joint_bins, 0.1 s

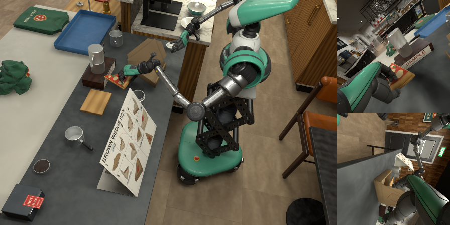R joints 24 94 -51 126 -14 20 13, 415 -213 995, 81 25 -53, -28 96 4, 79, tips 14 -6 123, 19 86 129, 4 91 125, -13 106 121, -28 104 102. L joints 44 34 -36 98 24 -69 34, 615 179 1017, 23 -1 -97, -97 5 -24, 25, tips 15 -27 124, 21 -65 126, 4 -69 124, -13 -67 121, -28 -64 109. Torso joints 331. Base. Camera 299 1255 2096, 3 -64 -77, -98 -17 10

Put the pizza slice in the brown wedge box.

128 128 128 128 128 128 128 211 128 128 128 128 128 128 128 128 128 128 128 128 128 128 128 126 123 124 134 123 122 133 28 128 128 128 128 128 128 128 128 128 128 128 128 128 128 128 128 128 128 128
